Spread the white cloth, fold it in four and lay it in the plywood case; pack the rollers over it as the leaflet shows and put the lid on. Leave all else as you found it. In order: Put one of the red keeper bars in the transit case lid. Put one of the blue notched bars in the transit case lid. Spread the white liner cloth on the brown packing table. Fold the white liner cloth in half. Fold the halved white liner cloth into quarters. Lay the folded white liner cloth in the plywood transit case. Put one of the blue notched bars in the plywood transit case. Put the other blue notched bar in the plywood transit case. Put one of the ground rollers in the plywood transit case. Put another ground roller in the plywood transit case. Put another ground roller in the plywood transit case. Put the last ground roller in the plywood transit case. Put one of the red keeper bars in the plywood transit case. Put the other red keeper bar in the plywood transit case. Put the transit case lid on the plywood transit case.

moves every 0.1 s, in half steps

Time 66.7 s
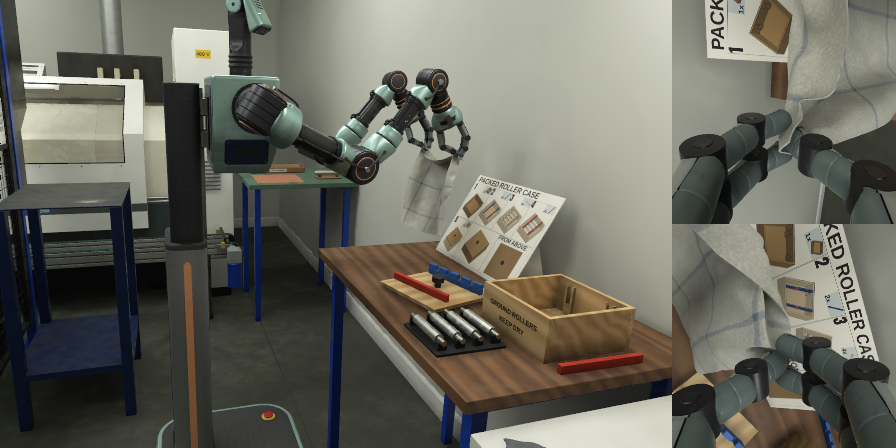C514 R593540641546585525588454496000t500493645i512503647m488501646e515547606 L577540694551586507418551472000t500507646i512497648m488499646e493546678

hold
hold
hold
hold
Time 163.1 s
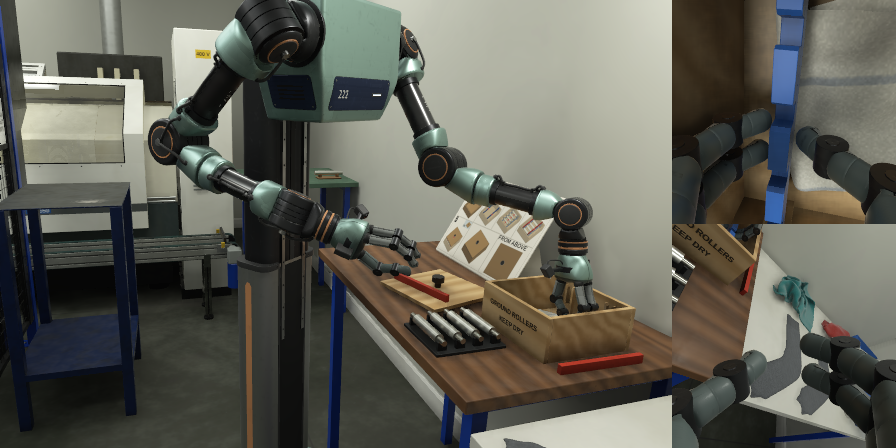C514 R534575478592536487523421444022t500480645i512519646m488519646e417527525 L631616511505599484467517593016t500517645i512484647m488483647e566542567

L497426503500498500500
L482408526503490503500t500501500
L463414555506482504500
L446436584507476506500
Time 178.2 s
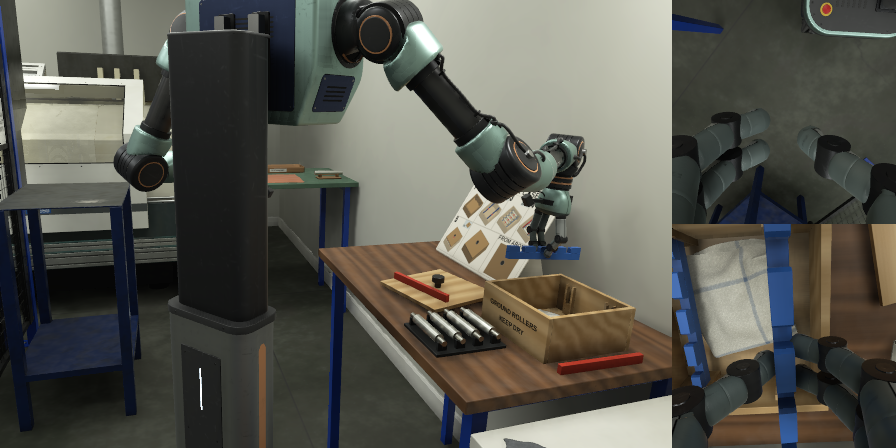C514 R624585541493600498469500595005t500489644i512511646m488511646e575531481 L439597612500600500446500416018t500518645i512483647m488483647e386545553

hold
R492512490
R493532488 L497498499
R493546486500502500500
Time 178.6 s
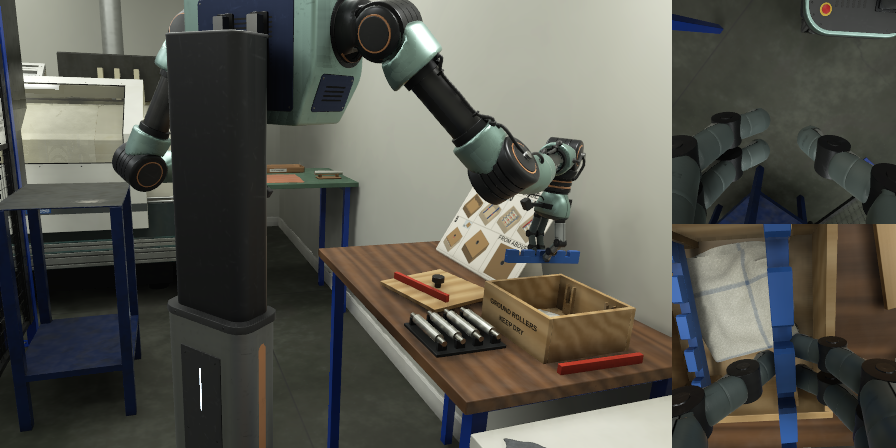C514 R623589539493600498470500595005t500489644i512511646m488511646e574532481 L439597611500600500446500416018t500518645i512483647m488483647e385545553

R493542488
R495526491
hold
hold
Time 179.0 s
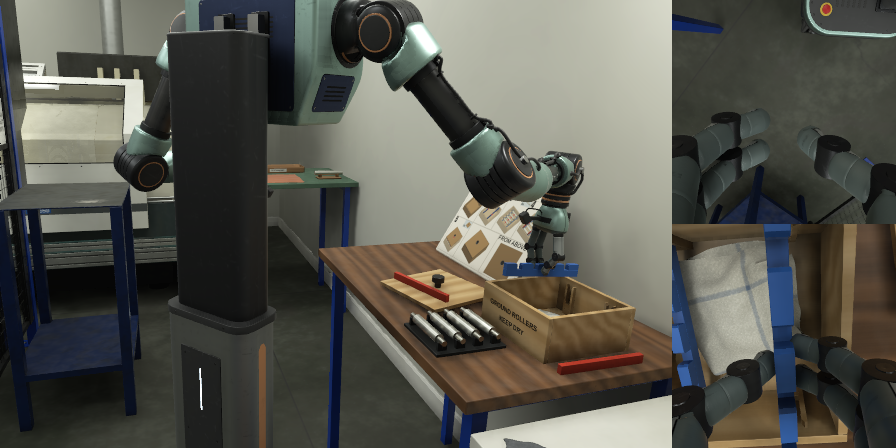C514 R623595537493600498470500595005t500489644i512511646m488511646e573533480 L439597612500600500446500416018t500518645i512483647m488483647e386545553

R497496499
hold
hold
R498498501
R499498503
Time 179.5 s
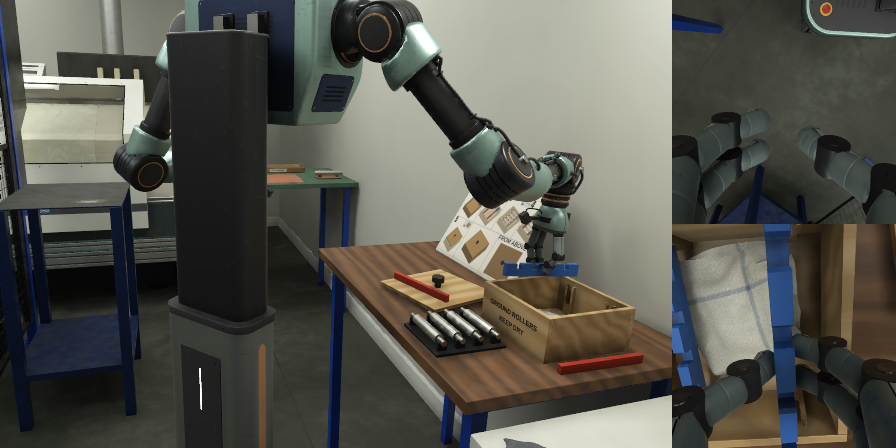C514 R623595538493600498470500595005t500489644i512511646m488511646e573533480 L439597612500600500446500416018t500518645i512483647m488483647e385545553

hold
hold
hold
R494512500
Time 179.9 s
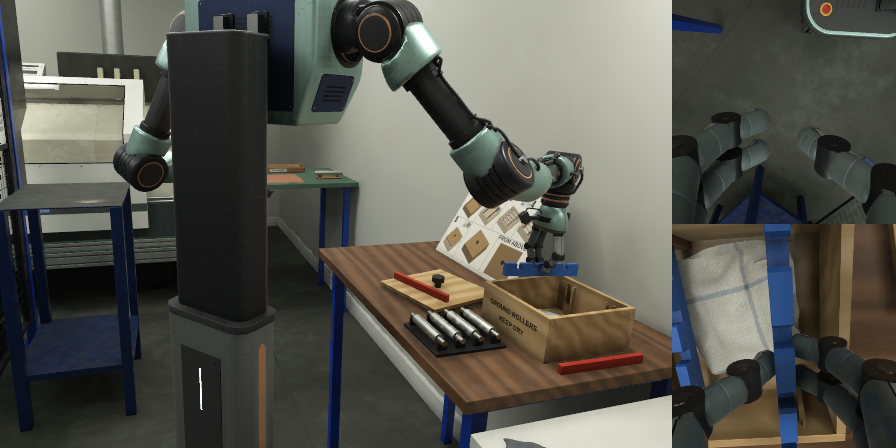C514 R623595538493600498470500595005t500489644i512511646m488511646e573533480 L439597612500600500446500416018t500518645i512483647m488483647e385545553

R491526504499498498500
R495528504
R501518502
R504510500501500497500
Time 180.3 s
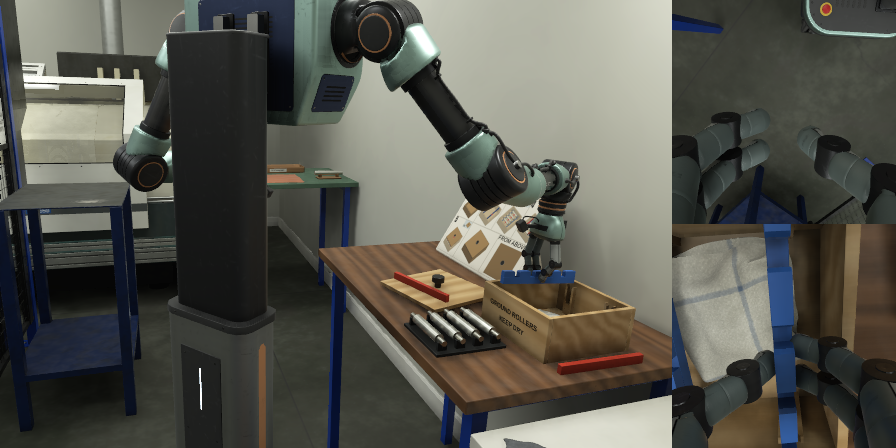C514 R622600539494600498469500595005t500489644i512511646m488511646e571535483 L439597612500600500446500416018t500518645i512483647m488483647e385545553

R504508500502500495500
R502508499504500492500
R497510499505500490500
R495514498503500490500
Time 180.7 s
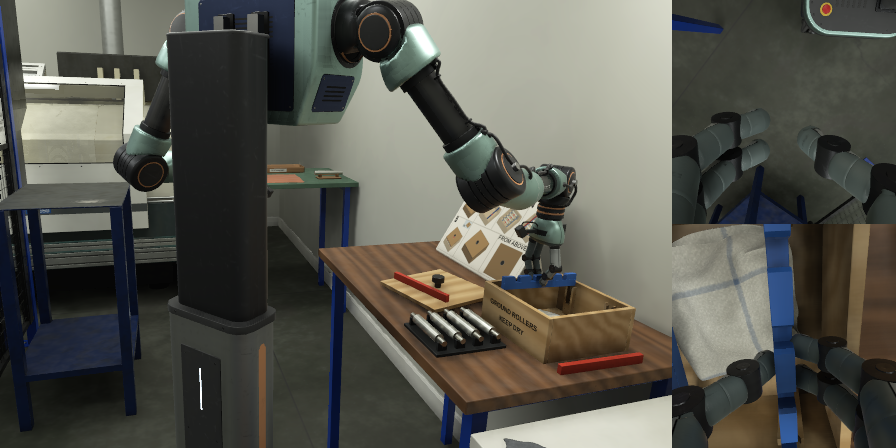C514 R623603539499600500469500595005t500488644i512511646m488511646e569536481 L439597612500600500446500416018t500518645i512483647m488483647e385545553

R495518498
R496520500504500500500
R499522498508500504500t500527485i500474485
R500526496512500504500
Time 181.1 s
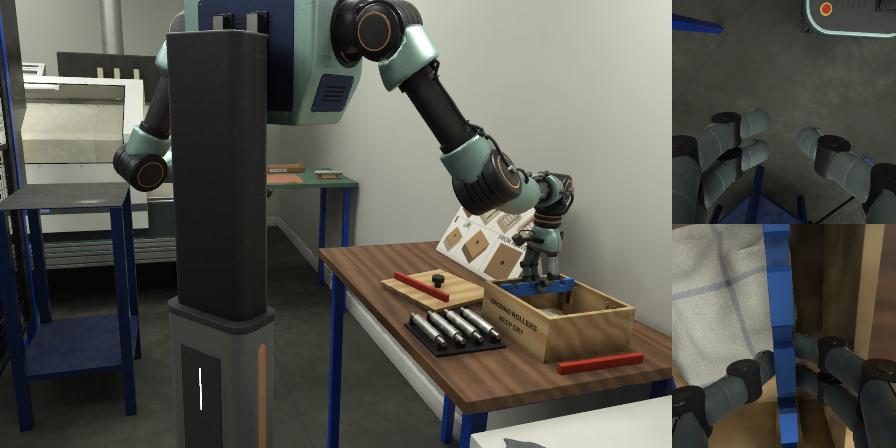C514 R622607539500600503469497595005t500488644i512511646m488511646e568537480 L439597612500600500446500416018t500518645i512483647m488483647e386545553

R500526496517500504500
R498526494519500506500
R498524494517500504500
R499520496
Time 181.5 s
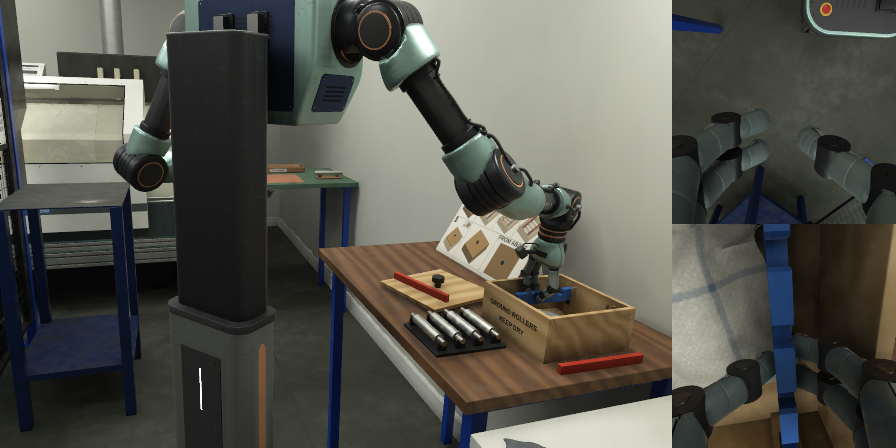C514 R623613539496599515470484594005t500488644i512511646m488511646e568536477 L439597612500600500446500416018t500518645i512483647m488483647e385545553

R499516496
R497510497
hold
hold
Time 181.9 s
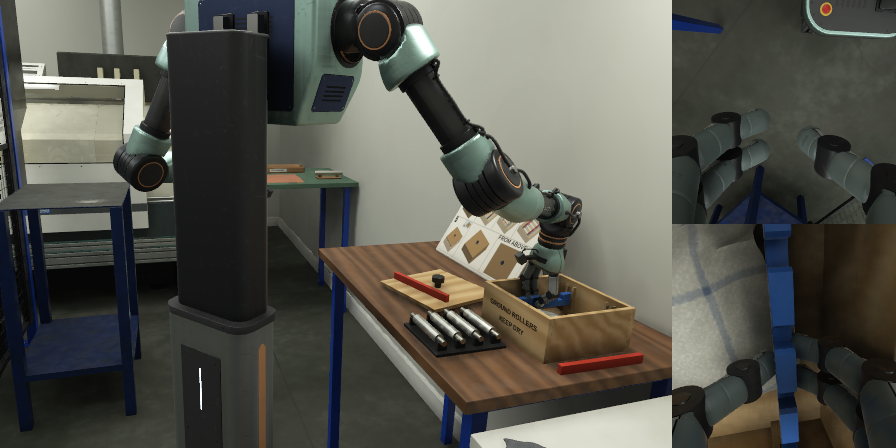C514 R622616539496599516470484594005t500488644i512511646m488511646e568537478 L439597612500600500446500416018t500518645i512483647m488483647e385545553

hold
Rt500514494i500486494m500487495
Rt500499500i500499500m500499500
Rt500499500i500501500m500501500
R499500498t500497500i500502500m500502500
R499500498i500502499m500502499
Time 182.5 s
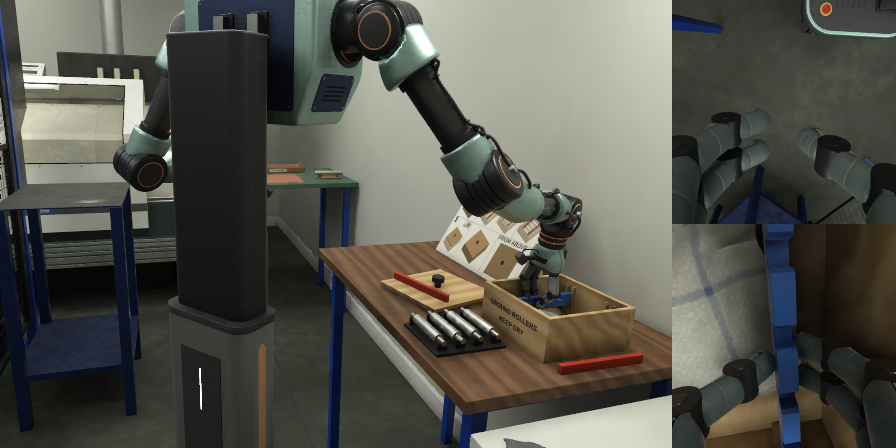C514 R623616539496599516470484594011t500486645i512514646m488514647e568537478 L439597612500600500446500416018t500518645i512483647m488483647e385545553

Rt500498500
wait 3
Rt500501500
hold
Ri500501500
hold
R497478499
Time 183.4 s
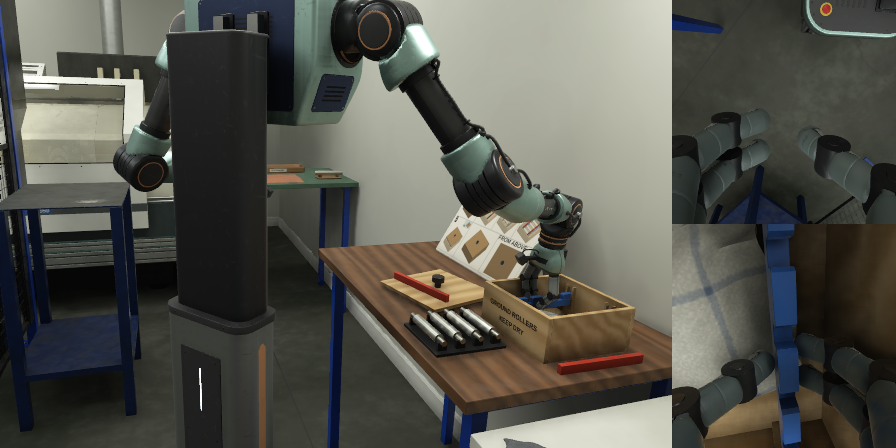C514 R623616539496599516470483594012t500485645i512515646m488515646e568537478 L439597612500600500446500416018t500518645i512483647m488483647e386545553

R497446499
R487422494501490497500t500492500i500508500m500509500
R465416486501474491500t500491501i500508501
R436428477496458484500t500492501i500507501
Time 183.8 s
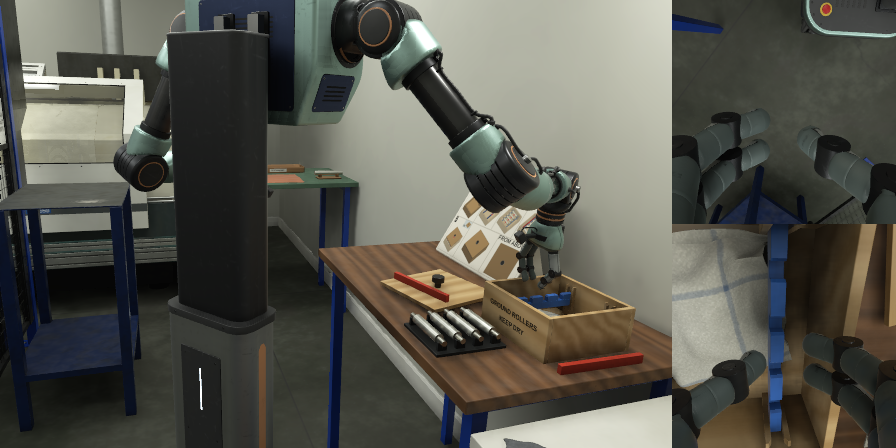C514 R618600537499599516458485589026t500478645i512521646m488522646e570532468 L439597612500600500446500416018t500518645i512483647m488483647e386545553

R409450468494446479500
R390470464493438477500t500498500
R385486462492436478500
R383498463490434478500
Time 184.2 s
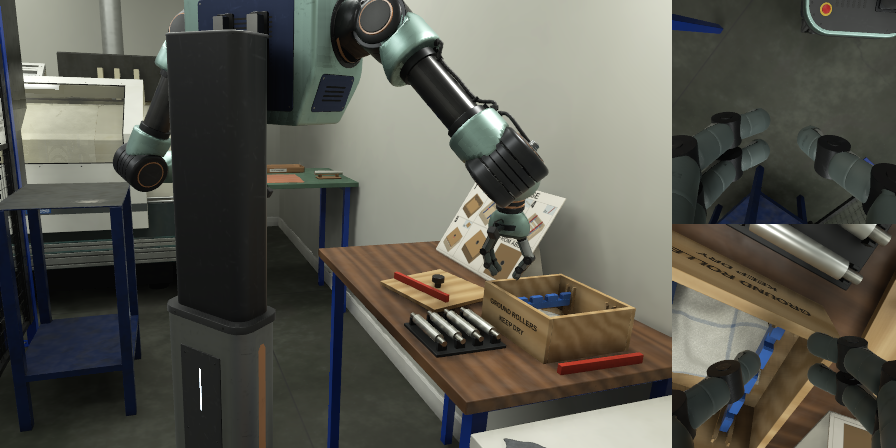C514 R596595529510599512422501562031t500475645i512523647m488524646e565526450 L439597612500600500446500416018t500518645i512483647m488483647e386545553

R385512460489436481500
R385522460489436481500
R385530460487436482500
R387532461485438482500
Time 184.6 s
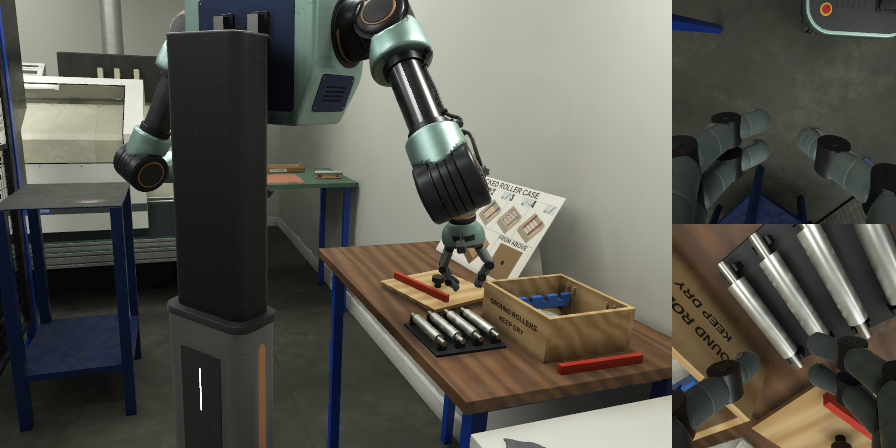C514 R572600521519598510403517519031t500475645i512523647m488524646e543532440 L439597612500600500446500416018t500518645i512483647m488483647e386545553

R395530465485444484500
R397530466485446484500
R406530467485448484500
R426524474487458488500
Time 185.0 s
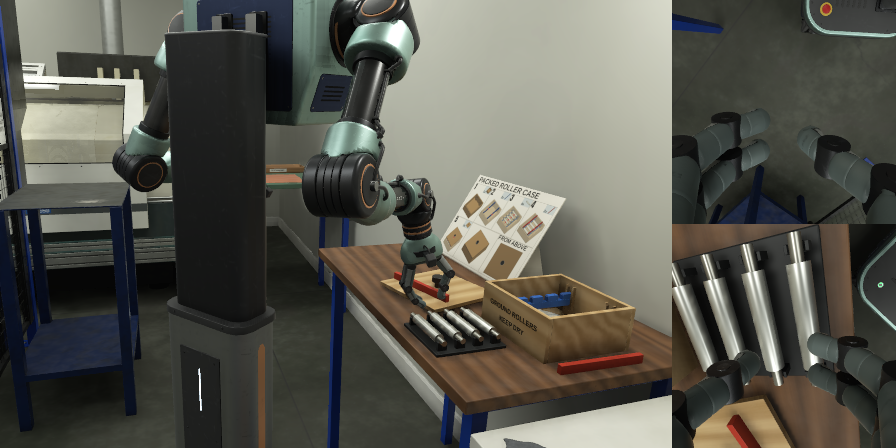C514 R552607514527596509406528479031t500475645i512523647m488524646e502533441 L439597612500600500446500416018t500518645i512483647m488483647e386545553

R458514484491476493500
hold
R502502499500498500500
hold
